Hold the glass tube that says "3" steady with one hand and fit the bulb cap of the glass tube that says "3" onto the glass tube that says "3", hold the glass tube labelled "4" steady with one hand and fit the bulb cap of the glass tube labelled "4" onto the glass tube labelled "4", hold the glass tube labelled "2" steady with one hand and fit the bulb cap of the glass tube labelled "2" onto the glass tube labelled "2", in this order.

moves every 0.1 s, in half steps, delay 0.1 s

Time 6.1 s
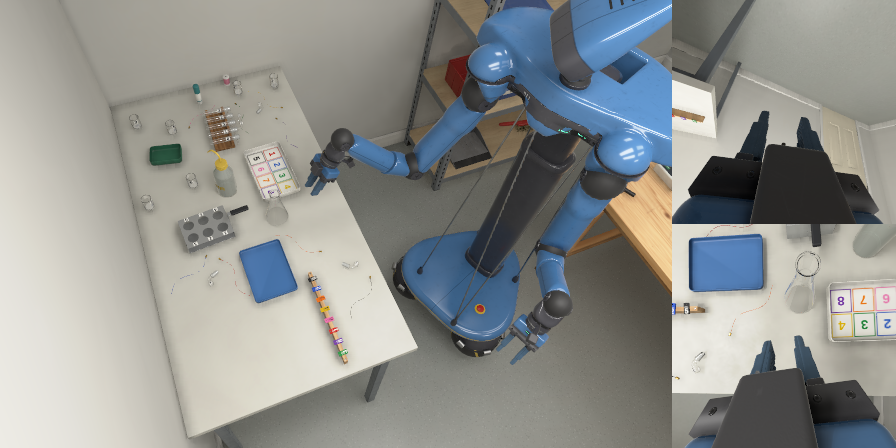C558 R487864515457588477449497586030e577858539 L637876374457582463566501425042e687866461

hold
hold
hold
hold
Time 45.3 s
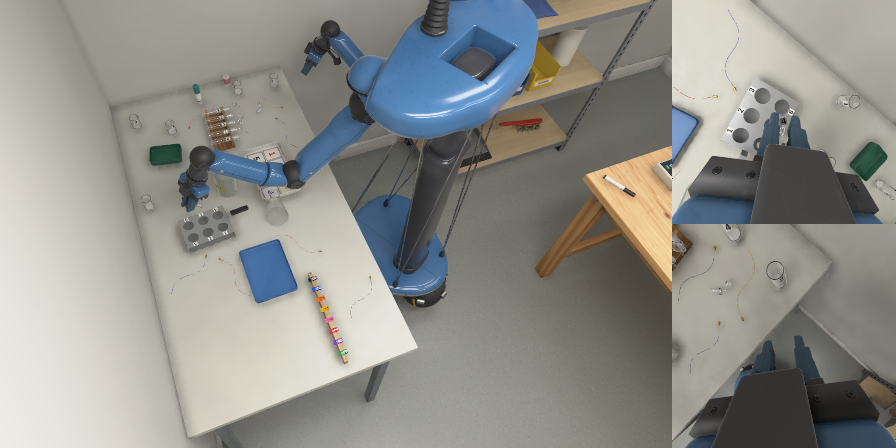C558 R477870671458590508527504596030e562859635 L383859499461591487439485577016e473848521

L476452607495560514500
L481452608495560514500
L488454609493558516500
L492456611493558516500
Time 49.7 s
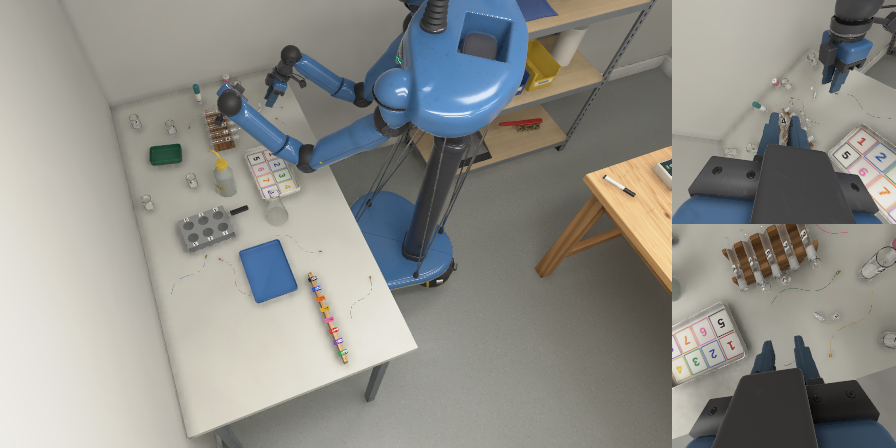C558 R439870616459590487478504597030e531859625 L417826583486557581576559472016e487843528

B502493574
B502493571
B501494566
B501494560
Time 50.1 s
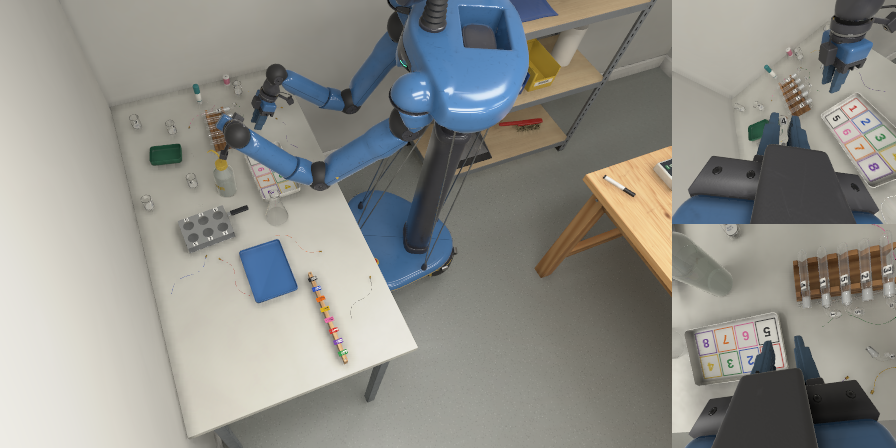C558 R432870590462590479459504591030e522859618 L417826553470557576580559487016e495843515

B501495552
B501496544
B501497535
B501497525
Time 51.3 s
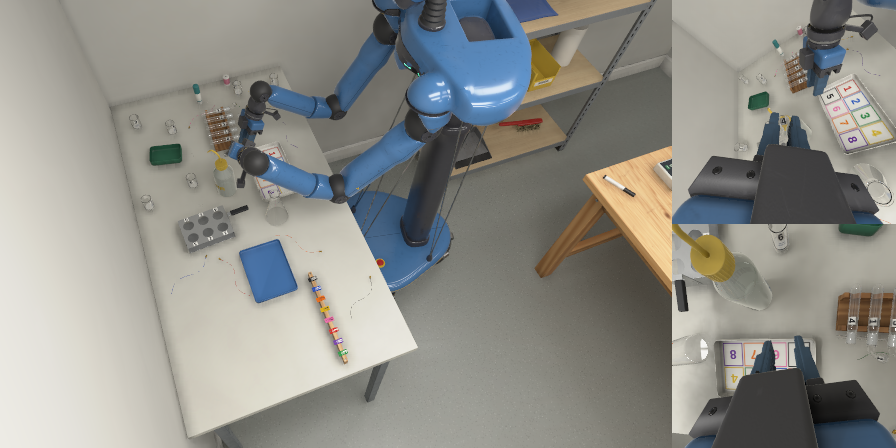C558 R420871573469592476450505587030e505855608 L426833537462557573583556500016e511846506

R422508574504518487500 L528554595504514490500
R426510573504518487500 L531552595505514489500
R434516567502516486500 L534552592505514489500
R451530550504512487500 L534556590504514487500
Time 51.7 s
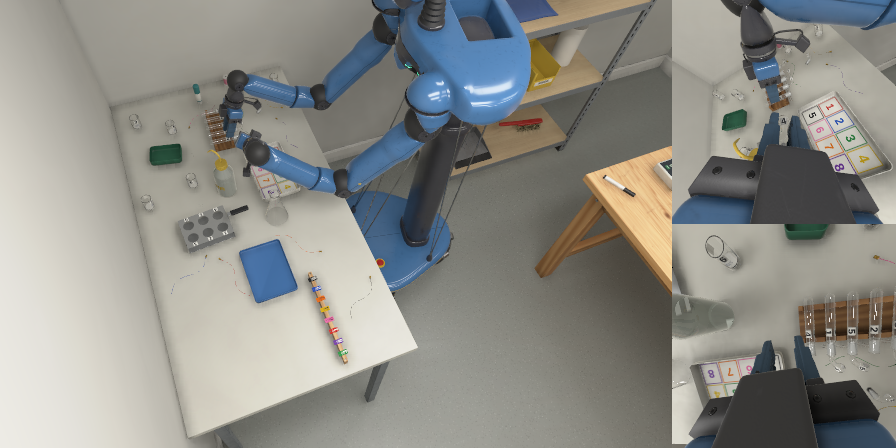C558 R403874589477595482463509592030e491846613 L432845558475557578587548492016e516851515

R468542531503508491500 L534556590504514484500
R485542513501504496500 L535556588502512483500
R494534503 L539556587499512483500
R499518499 L541558585499514483500
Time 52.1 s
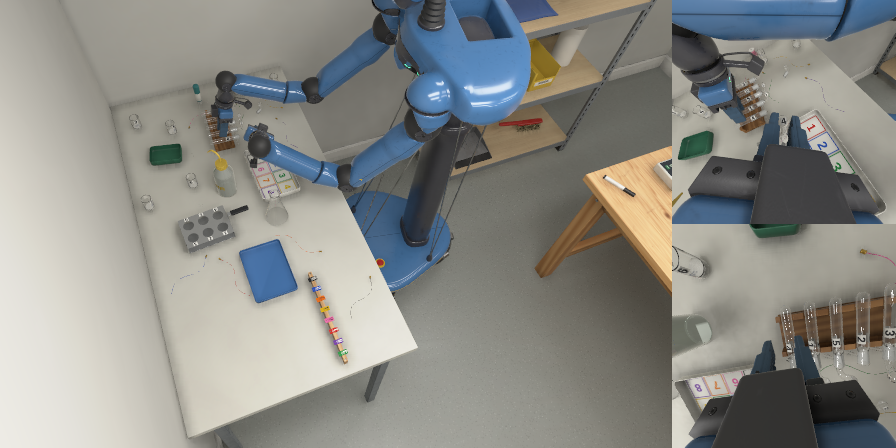C558 R398882593481597484467509594030e487843614 L439856576489558581591539485016e519853521

R501506499 L539558584501514482500
L535552574499510483500
L529542557497508486500
L518524531
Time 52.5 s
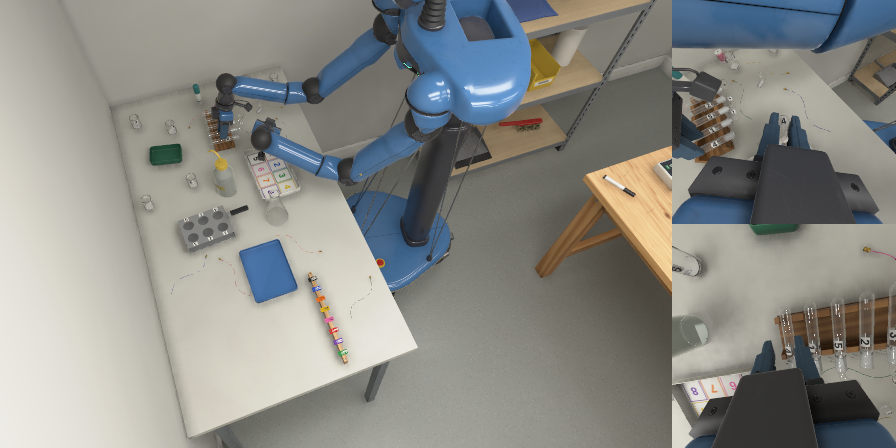C558 R398884593480597484467509594030e488843614 L448868593504559581594526476016e521854528

L506506508500502497500
hold
hold
L500498500
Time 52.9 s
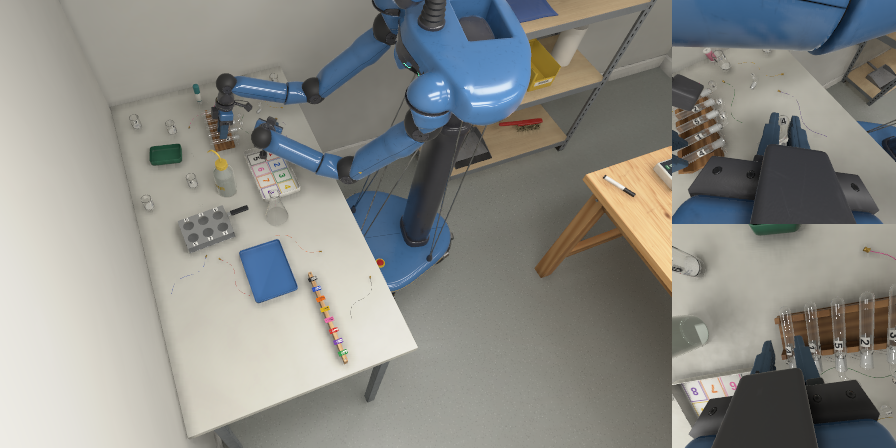C558 R398884593480597484467509594030e488843614 L449870596507559580594524475016e521853530

hold
hold
hold
R501504501
R500510503
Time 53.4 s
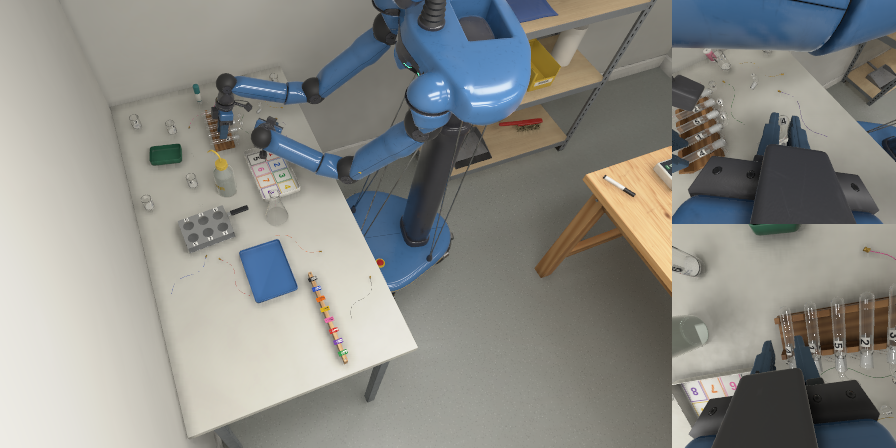C558 R399884593480597484467509594030e488843614 L449870596507559580594524475016e520853530

R500520506500502500500
R500526506
R500532503
R499532501
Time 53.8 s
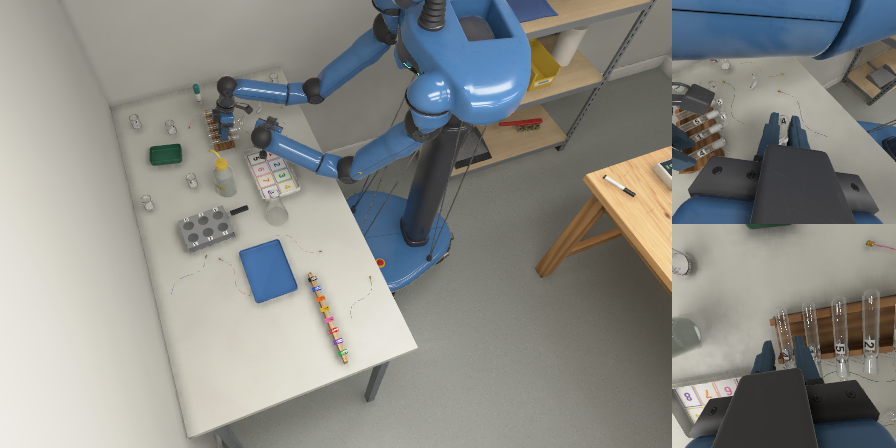C558 R398890594480597484467509594030e489844614 L449870596507559580594524475016e520853530

R499526499
R499520499
hold
hold
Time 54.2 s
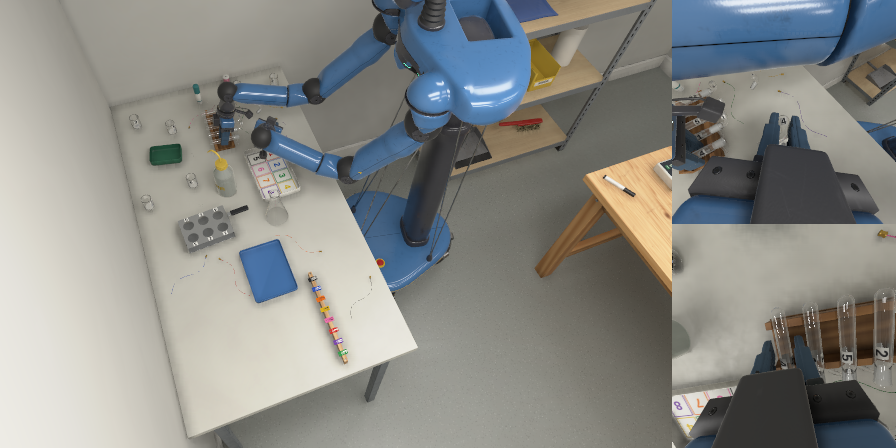C558 R398894594480597484467509594030e489844614 L449870596507559580594524475016e520853530

hold
hold
R500500500500500500470
hold
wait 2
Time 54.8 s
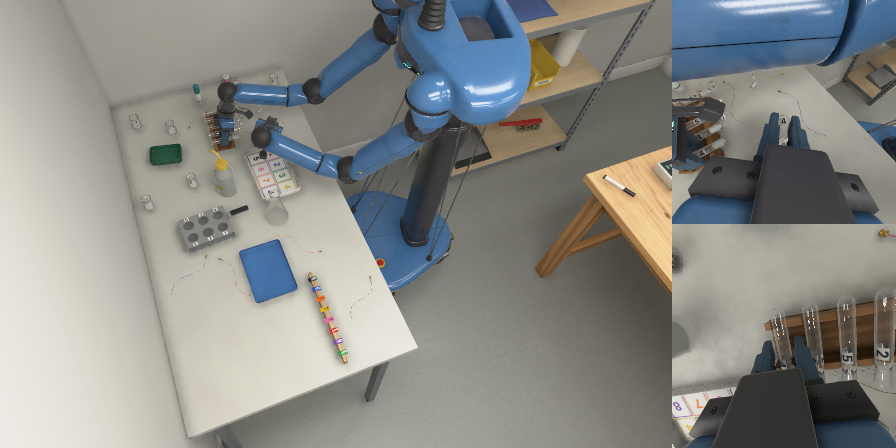C558 R398894594480597484467509594018e489844614 L449870596507559580594524475016e520853530

hold
hold
R501494499
R501484499
R500468500
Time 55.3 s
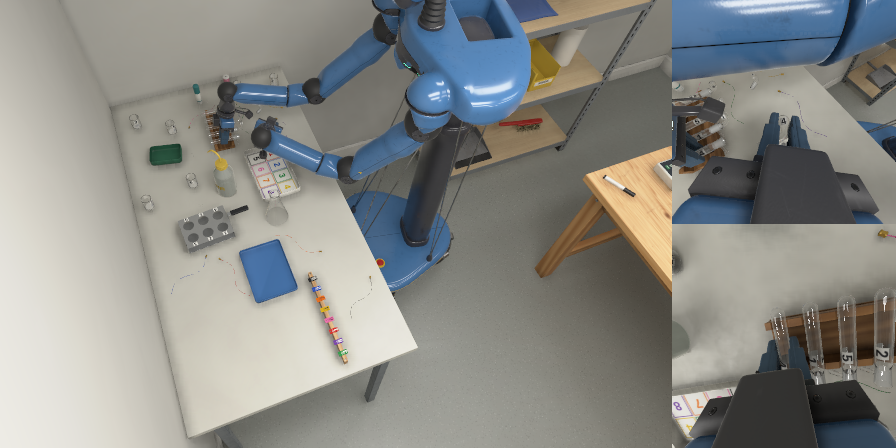C558 R398894594480597484467509594017e489844614 L449870596507559580594524475016e520853530

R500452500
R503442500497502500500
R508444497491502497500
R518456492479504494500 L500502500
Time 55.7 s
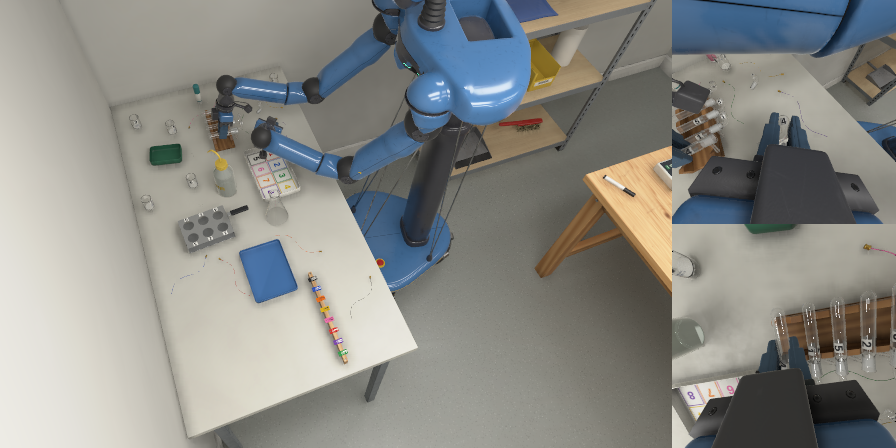C558 R398883593480596482468511594017e488843615 L449870596507559580594524475016e520853530

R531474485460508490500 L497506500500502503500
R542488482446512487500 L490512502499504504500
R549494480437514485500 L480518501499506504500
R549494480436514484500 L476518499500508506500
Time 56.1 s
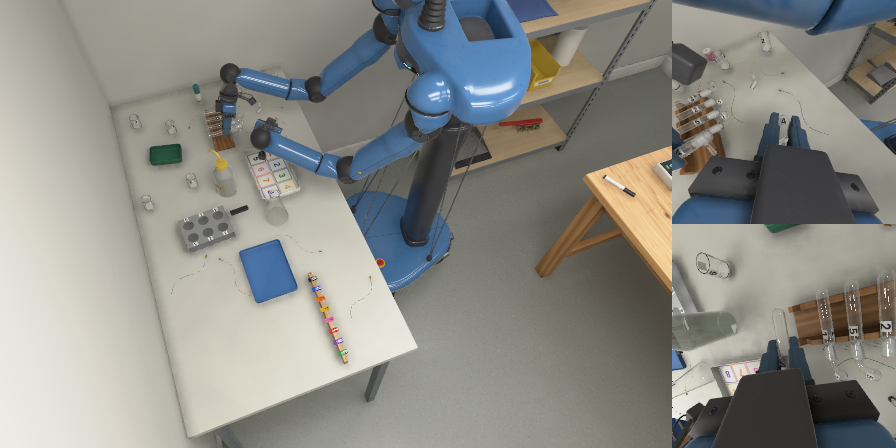C558 R406878590485587454477542588017e493848622 L447872596507560580593525472016e518852530

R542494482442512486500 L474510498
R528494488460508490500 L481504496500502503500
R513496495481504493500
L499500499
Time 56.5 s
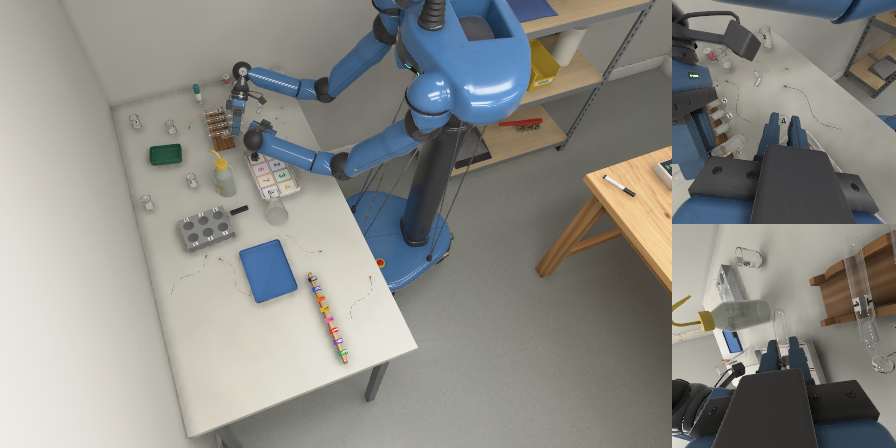C558 R413876587487567427488572568017e499853626 L443875596509560580591528469016e515849530

hold
hold
hold
R500500500499504504500 L504500501
